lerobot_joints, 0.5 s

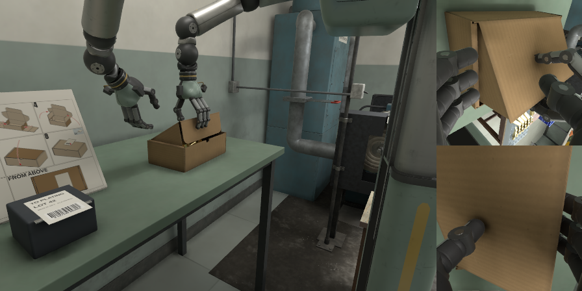R joints 89 21 -117 84 -63 4 -18, 540 -123 142, -5 1 -100, -99 14 5, 66, tips 0 -34 145, 23 50 146, 0 49 146, -23 49 146. L joints 86 20 -125 65 -16 41 -120, 619 2 183, -11 -70 -71, -9 -70 71, 60, tips 0 39 145, 23 -38 147, 0 -39 146, -23 -38 146. Torso joints 888. Base. Camera 75 722 336, 37 -89 -28, -92 -39 2
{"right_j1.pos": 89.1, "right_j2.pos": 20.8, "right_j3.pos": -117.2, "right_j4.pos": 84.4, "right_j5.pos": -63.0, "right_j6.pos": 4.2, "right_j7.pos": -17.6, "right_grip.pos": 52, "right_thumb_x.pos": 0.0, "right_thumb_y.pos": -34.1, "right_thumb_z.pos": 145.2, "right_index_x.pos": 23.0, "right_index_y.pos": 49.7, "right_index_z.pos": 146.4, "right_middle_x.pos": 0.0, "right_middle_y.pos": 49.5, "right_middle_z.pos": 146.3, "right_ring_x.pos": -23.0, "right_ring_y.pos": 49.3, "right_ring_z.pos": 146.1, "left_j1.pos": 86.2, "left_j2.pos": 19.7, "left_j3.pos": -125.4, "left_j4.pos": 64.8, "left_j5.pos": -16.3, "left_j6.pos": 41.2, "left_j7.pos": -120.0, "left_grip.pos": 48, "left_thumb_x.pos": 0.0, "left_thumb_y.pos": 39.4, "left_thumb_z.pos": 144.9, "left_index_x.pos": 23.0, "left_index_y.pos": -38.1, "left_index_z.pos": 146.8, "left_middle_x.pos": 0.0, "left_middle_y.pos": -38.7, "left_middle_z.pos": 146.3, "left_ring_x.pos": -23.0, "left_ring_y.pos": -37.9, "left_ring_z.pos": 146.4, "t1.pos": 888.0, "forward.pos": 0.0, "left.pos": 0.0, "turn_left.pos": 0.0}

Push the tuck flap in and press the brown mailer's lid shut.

{"right_j1.pos": 88.8, "right_j2.pos": 17.7, "right_j3.pos": -117.8, "right_j4.pos": 75.5, "right_j5.pos": -64.7, "right_j6.pos": 10.9, "right_j7.pos": -22.9, "right_grip.pos": 49, "right_thumb_x.pos": 0.0, "right_thumb_y.pos": -39.2, "right_thumb_z.pos": 144.7, "right_index_x.pos": 23.0, "right_index_y.pos": 41.7, "right_index_z.pos": 146.5, "right_middle_x.pos": 0.0, "right_middle_y.pos": 41.5, "right_middle_z.pos": 146.3, "right_ring_x.pos": -23.0, "right_ring_y.pos": 42.6, "right_ring_z.pos": 146.2, "left_j1.pos": 85.9, "left_j2.pos": 19.4, "left_j3.pos": -125.4, "left_j4.pos": 64.2, "left_j5.pos": -16.3, "left_j6.pos": 41.4, "left_j7.pos": -120.0, "left_grip.pos": 48, "left_thumb_x.pos": 0.0, "left_thumb_y.pos": 39.0, "left_thumb_z.pos": 144.9, "left_index_x.pos": 23.0, "left_index_y.pos": -37.9, "left_index_z.pos": 146.9, "left_middle_x.pos": 0.0, "left_middle_y.pos": -38.3, "left_middle_z.pos": 146.3, "left_ring_x.pos": -23.0, "left_ring_y.pos": -38.7, "left_ring_z.pos": 146.5, "t1.pos": 888.3, "forward.pos": 0.1, "left.pos": 0.0, "turn_left.pos": 0.0}
